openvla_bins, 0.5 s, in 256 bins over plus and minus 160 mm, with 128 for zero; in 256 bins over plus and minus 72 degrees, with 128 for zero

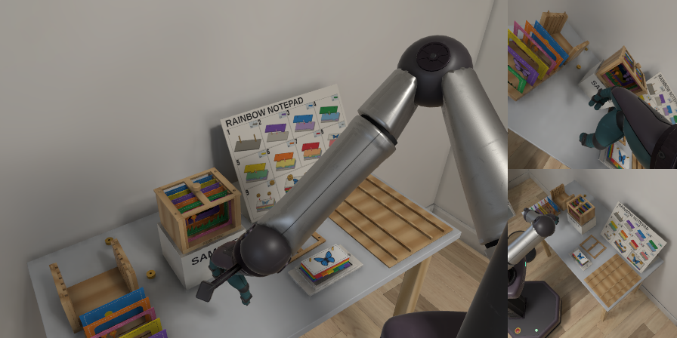R -39 233 833, 12 76 64, -62 -44 65, 57, tips 15 11 124, 24 82 125, 6 82 125, -10 40 66, -22 39 59. Base. Camera 811, -1 -82 -57

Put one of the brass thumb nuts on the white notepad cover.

128 128 128 128 128 128 151 128 128 128 128 128 128 128 128 128 128 128 128 128 128 128 134 194 128
